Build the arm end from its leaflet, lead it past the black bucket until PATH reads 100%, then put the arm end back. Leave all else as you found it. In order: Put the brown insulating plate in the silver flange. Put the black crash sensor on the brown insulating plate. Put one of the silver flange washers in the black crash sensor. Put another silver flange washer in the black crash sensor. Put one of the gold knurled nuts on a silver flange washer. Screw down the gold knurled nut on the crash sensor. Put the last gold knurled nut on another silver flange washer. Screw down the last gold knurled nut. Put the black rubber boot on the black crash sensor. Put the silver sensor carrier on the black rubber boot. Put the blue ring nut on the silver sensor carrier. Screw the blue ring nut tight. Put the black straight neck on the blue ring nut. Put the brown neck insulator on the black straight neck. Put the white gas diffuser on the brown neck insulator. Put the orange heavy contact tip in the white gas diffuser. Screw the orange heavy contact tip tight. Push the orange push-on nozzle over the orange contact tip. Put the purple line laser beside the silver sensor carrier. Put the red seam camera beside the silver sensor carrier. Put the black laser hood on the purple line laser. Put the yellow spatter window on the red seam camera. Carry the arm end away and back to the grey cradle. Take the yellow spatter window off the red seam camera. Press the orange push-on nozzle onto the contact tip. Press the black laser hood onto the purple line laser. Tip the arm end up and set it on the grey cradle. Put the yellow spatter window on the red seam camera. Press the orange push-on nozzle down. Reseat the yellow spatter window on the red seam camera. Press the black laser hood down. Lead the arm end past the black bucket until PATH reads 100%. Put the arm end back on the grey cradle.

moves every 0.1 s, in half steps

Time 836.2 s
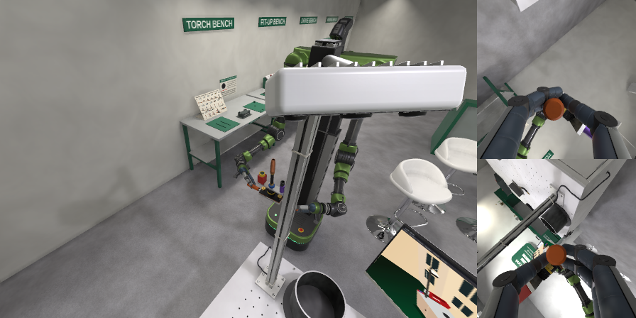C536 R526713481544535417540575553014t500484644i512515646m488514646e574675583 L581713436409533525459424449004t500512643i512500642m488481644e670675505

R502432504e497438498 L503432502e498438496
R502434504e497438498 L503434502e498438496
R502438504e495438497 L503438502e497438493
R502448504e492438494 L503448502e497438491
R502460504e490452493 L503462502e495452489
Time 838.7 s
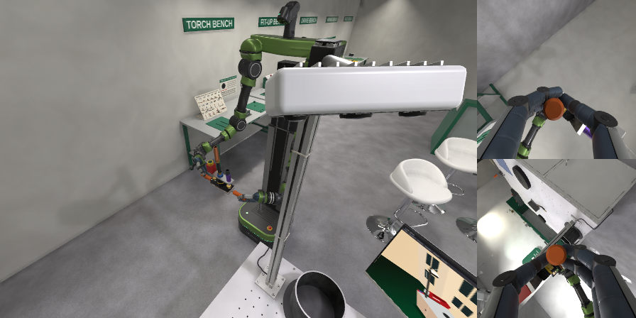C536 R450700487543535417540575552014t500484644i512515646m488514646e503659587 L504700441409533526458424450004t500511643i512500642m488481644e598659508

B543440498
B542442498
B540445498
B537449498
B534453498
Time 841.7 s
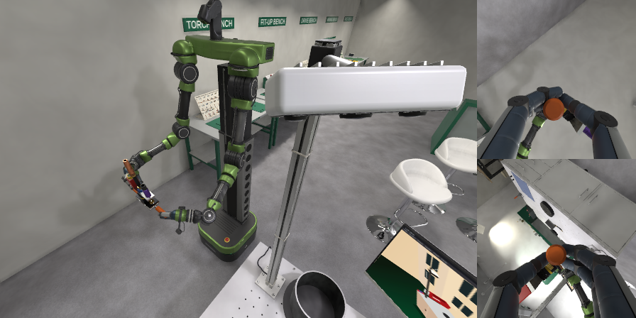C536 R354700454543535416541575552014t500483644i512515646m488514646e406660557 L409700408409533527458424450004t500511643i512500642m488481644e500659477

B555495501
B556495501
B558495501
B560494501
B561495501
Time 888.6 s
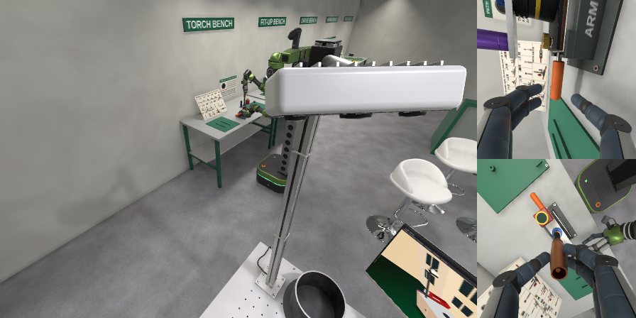C536 R520691863500600500535500406017t500483645i512517647m488517647e599679832 L510748827427533560526594479043t500531645i512470647m488470646e593699726

Rt500515493i500489495m500487494
Rt500523486i500482491m500480490
Rt500523487
Rt500524487i500479491m500478490
Rt500525487i500477490m500476490
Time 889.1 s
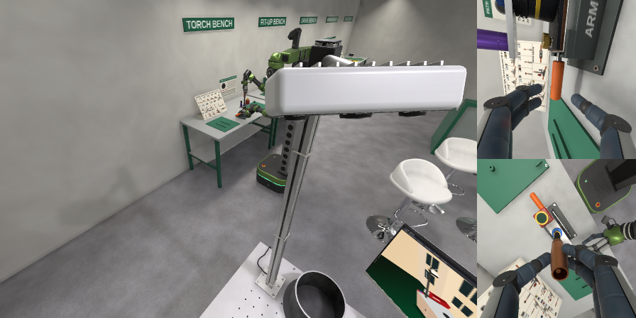C536 R520691863500600500535500406013t500486643i512516645m488516646e599679832 L509748827427533560526594479043t500531645i512470647m488470646e593699726

Rt500526486m500475489
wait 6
R502494501
hold
hold
Ri500476489
R502492501
hold
hold
R503494499
R502496501
R503498502
hold
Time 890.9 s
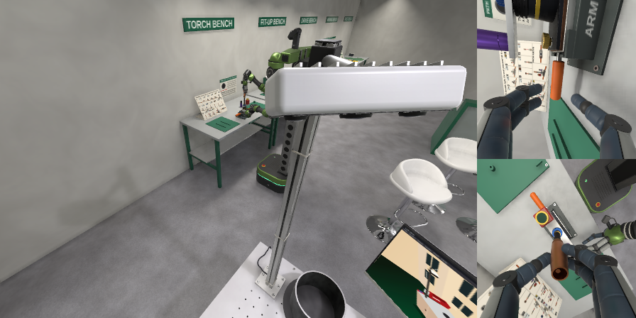C536 R519691863500600500535500406013t500486643i512516645m488516646e598679832 L509748827427533560526594479043t500531645i512470647m488470646e593699726

R502498504
hold
hold
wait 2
R506498499
R505500496
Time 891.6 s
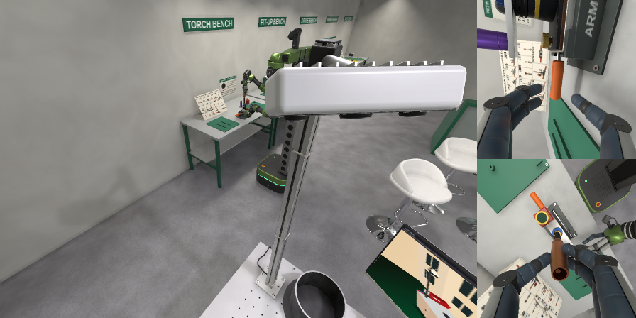C536 R519691864500600500535500406013t500486643i512516645m488516646e598679833 L509748827427533560526594479043t500531645i512470647m488470646e593699726

R506504495
R505508496
R504512498
R503516499500498500500
R503518499
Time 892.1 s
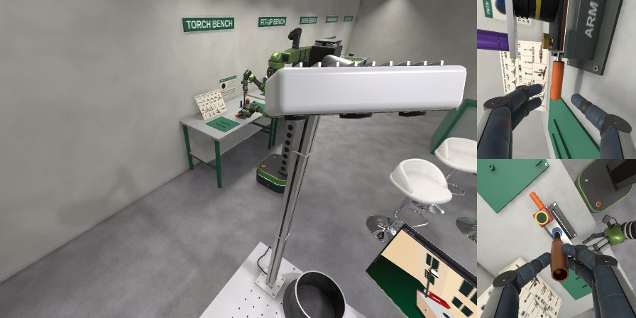C536 R520691863500600500535500406013t500486643i512516645m488515646e599679832 L510748827427533560526594479043t500531645i512470647m488470646e593699726

hold
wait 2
R503510499
R503506499t500520491i500482493m500481492
R503502499t500507498i500493498m500493498
R503500499t500499500i500501500m500501500
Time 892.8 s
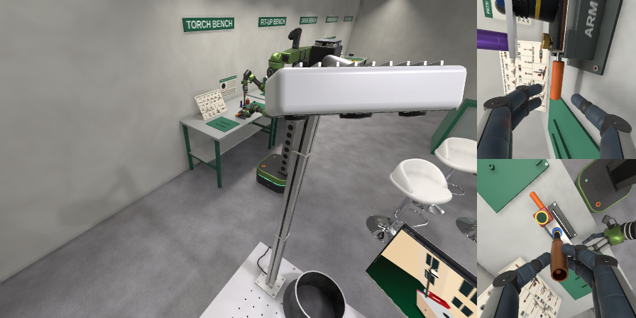C536 R520691863500600500535500406014t500485643i512516645m488516646e599679832 L510748827427533560526594479043t500531645i512470647m488470646e592699726

Rt500498500i500502500m500502500
Rt500497500i500503500m500503500
Rt500496500i500503500m500503500
R504496498t500489501i500509500m500511500
R504474498
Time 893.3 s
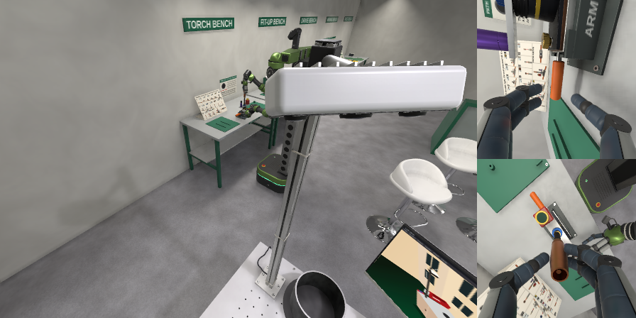C536 R520691863500600500535500406025t500479644i512521646m488521646e599679832 L509748827427534560526594479043t500531645i512470647m488470646e593699726

R502450497t500493501i500507500m500507500
R492422487t500497501i500503501
R478412472t500498501
R457438446
R443480428
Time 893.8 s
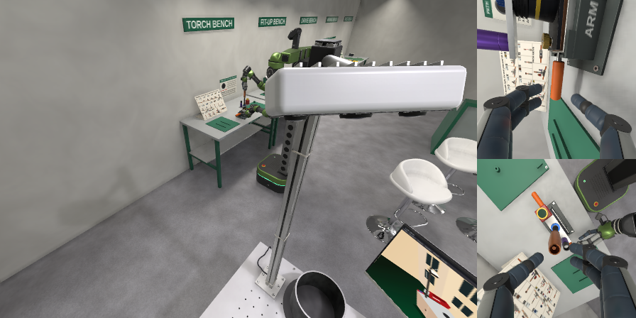C536 R517679860500600500535500407039t500471645i512528647m488528646e592674832 L510748827427533560526594479043t500531645i512470647m488470646e593699726

R447540432
R464586451
R484614474
R495620489
R501602498
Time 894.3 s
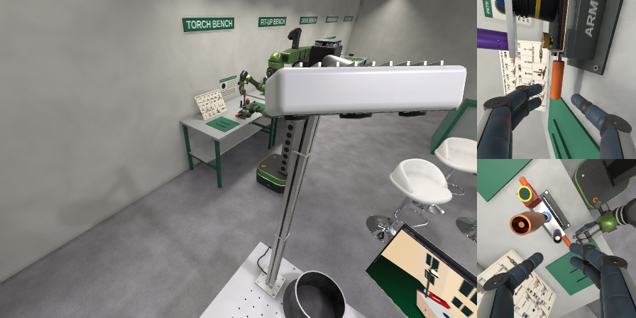C536 R509693851501600500535500407040t500471645i512528647m488528646e593675827 L509748827427533560526594479043t500531645i512470647m488470646e593699726

R503580499
R503552499
R503534499
R503518499
R503510499
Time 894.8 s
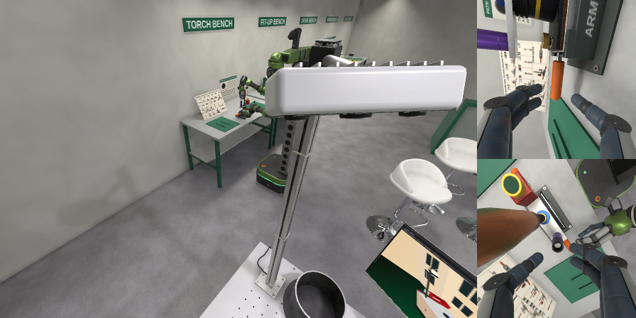C536 R509704851500600500536500407040t500471645i512528647m488528646e596678827 L509748827427533560526594479043t500531645i512470647m488470646e593699726

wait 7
R504500501
hold
hold
R503500499
hold
hold
R503524499
